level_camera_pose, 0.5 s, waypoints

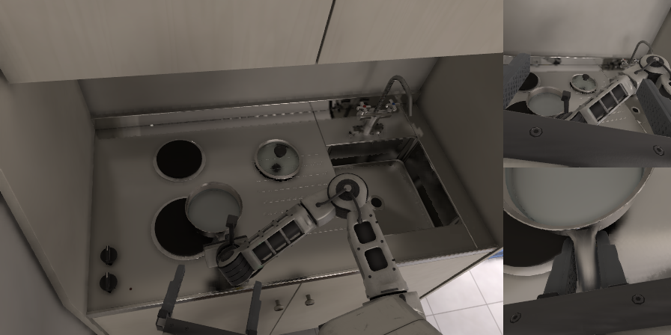R 3 973 424, -16 76 63, 96 -2 27, 20. L 0 594 189, 19 10 98, 98 0 -19, 110. Camera 1039, 7 82 56, 100 -9 0
R501743356484576563596498527020 L500648297519510598598500481110

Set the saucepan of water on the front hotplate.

R492743355464576554581497559000
